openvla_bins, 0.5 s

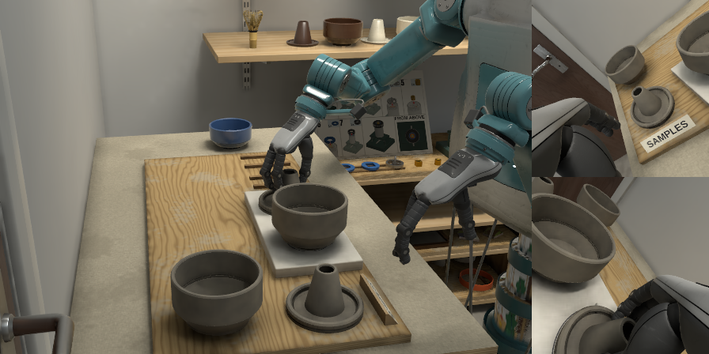R 46 13 1188, 0 92 39, -80 23 -55, 40, tips 15 18 124, 21 72 125, 4 74 126. L 240 91 864, 3 91 41, 92 -19 34, 96, tips 15 12 123, 21 -106 124, 4 -106 125. Camera 555, 1 -92 -39

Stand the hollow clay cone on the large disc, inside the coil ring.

128 128 128 128 128 128 131 128 121 128 128 135 128 128 134 128 128 128 128 128 128 128 255 128 128 128 128 128 128 128 128 128
